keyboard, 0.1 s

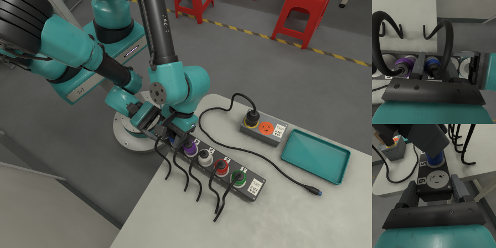R -176 625 276, 79 25 -56, -58 0 -82, 70. L -128 570 220, -39 81 -45, -75 0 66, 37. Camera 671, -14 90 42, 99 15 0

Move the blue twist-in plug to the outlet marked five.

R> x14 L> x10
